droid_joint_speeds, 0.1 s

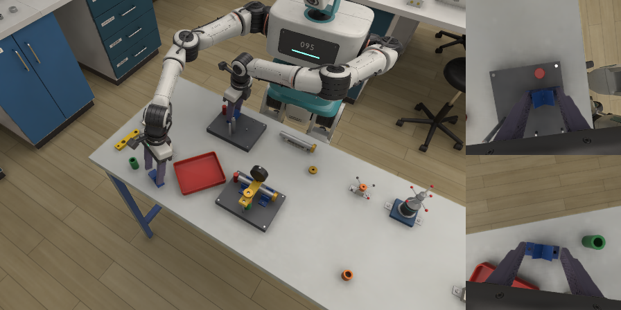R joints 93 27 -104 47 -90 73 -135, 684 -317 41, 23 -11 -97, -41 -91 0, 67. L joints 101 -16 -100 84 -78 70 3, 311 -195 50, -1 -14 -99, -100 9 0, 49. Torso joints 334. Base. Camera 1066 189 959, -51 -26 -82, -46 89 0

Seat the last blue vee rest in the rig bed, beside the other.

[-0.05, 0.00, -0.01, -0.02, -0.01, -0.05, -0.01, 0.48, 0.00, 0.00, 0.00, 0.00, 0.00, 0.00, 0.00, 0.62, 0.000, 0.000, 0.000, 0.00]
